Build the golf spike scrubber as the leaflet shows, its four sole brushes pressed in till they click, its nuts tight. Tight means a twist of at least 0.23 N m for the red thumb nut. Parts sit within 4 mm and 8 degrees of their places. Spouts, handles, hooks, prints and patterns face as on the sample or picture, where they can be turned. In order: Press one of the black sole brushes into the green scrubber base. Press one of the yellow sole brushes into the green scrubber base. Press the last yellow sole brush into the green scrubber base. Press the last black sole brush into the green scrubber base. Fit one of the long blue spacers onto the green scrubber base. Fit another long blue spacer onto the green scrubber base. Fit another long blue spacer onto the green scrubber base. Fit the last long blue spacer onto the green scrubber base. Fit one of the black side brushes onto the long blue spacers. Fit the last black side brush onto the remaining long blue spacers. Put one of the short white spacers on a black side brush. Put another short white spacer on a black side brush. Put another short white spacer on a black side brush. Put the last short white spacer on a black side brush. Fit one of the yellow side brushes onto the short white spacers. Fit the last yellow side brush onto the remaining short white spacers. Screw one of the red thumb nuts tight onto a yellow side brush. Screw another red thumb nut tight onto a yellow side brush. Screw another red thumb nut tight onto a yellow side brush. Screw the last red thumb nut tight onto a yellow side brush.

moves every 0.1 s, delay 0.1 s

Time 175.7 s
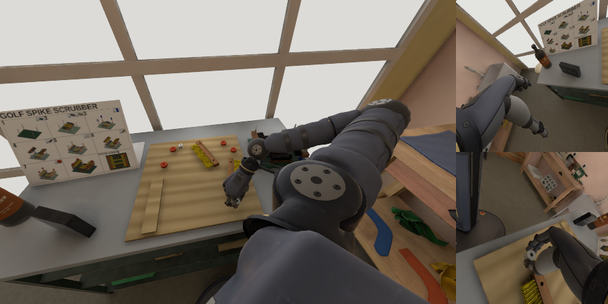C544 R507635326500600500426500433015t515531625i524561626m506561626r490540560l479539555e591552332 L382536224500600500579500439096t515512623i521394624m504394625r487393622l472396602e415513133 E448544

R514482551500513500500t501514496i499494498l500501498e509503488
R515483551500512500500l500501498
R515483550500512500500r500501499
R514483550500512500500t501513496l500501499
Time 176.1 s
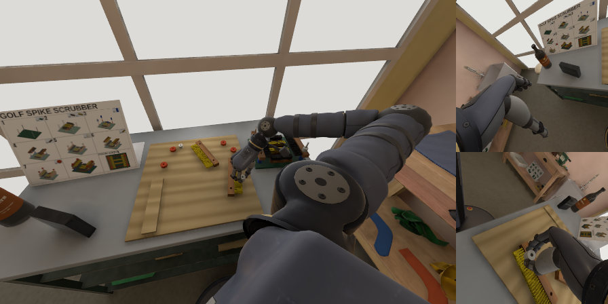C544 R513626347500600500415500447015t515531625i523560625m506561626r490541558l479541552e596552326 L382536224500600500579500439096t515512623i521394624m504394625r487393622l472396602e415513133 E448544

R514483550500512499500t501514496r499501499
R514483550501513499500t500513496r499501499
R515483550501513500500t500510497i500496498m500493497
R515484551500512500500r500502499
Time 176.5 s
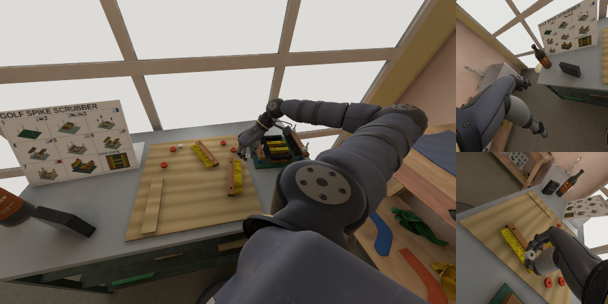C544 R519619369500600500407500464015t515531625i523560625m506561626r490542556l478542551e595553327 L382536224500600500579500439096t515512623i521394624m504394625r487393622l472396602e415513133 E448544

R515486551500512500500t501512497i499496499
R514489551501513499500t501514496i499495499
R514490552501513499500t501515496m499492497
R515490552500513499500i499494498
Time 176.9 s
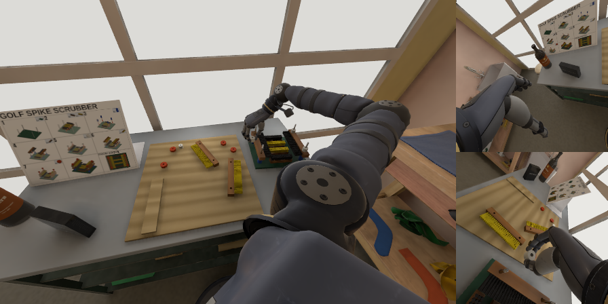C544 R526612391500600500402500483015t515531625i524560625m507561626r490543556l478542551e590553333 L382536224500600500579500439096t515512623i521394624m504394625r487393622l472396602e415513133 E448544

R515491552500513500500
R515492552501513500500
R513500541501510499500
R507512524501506499500
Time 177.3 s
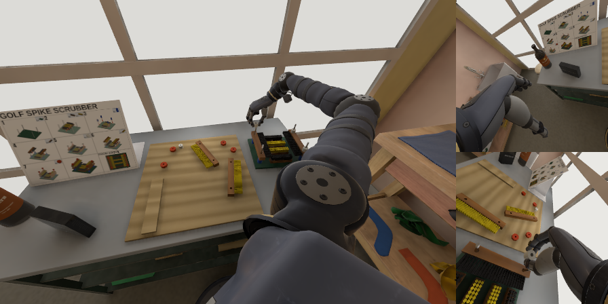C544 R532608414499600499400499502015t515531625i524560625m506561626r490543556l478542551e579554343 L382536224500600500579500439096t515512623i521394624m504394625r487393622l472396602e415513133 E448544

R503515510
R501508503501501499500
R501502500
R500500499
